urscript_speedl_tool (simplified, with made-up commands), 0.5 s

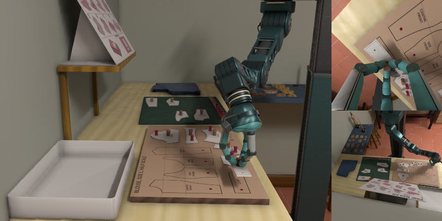R 201 374 853, 1 100 1, -40 -1 92, 8, tips 0 -12 152, 12 7 151, -10 6 152. Base. Camera 455, 0 27 96, 100 0 0

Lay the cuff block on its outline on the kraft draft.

speedl(in_tool([0.000, 0.001, 0.011, 0.00, 0.00, 0.00]), a=5)
rq_move(255)
set_thumb([0.000, 0.000, 0.000])
set_index([0.000, 0.000, 0.000])
set_middle([0.000, 0.000, 0.000])
set_base([0.000, 0.000, 0.000])
